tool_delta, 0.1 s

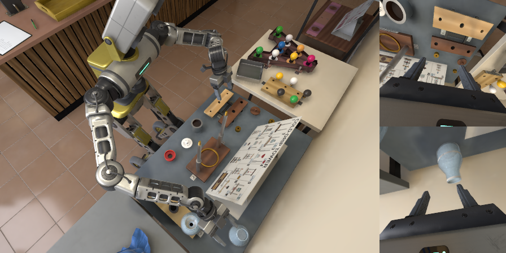R 124 863 30, 59 64 -49, 64 0 77, 67. L 154 806 646, 26 94 -21, 64 0 77, 80. Base. Camera 1729, -2 87 49, 100 2 0

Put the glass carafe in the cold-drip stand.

R492515511488500490500 L500500500
